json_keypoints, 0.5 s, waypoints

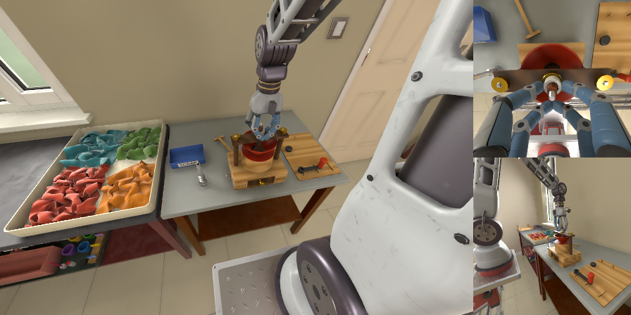R 711 -1 237, 0 0 -100, 0 -100 0, 25, tips 18 -19 146, 18 22 146, -18 7 147, -18 -5 147. Camera 304 174 583, 67 -14 -73, -21 -98 0
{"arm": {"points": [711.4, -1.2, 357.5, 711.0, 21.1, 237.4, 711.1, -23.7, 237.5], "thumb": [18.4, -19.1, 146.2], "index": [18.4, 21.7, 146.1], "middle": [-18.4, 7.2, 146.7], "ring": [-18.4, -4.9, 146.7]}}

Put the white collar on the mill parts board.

{"arm": {"points": [711.4, -1.4, 372.3, 711.0, 12.6, 252.3, 711.1, -15.2, 252.3], "thumb": [18.4, -8.4, 141.8], "index": [18.4, 6.0, 140.6], "middle": [-18.4, -9.8, 138.7], "ring": [-18.4, 13.1, 137.7]}}
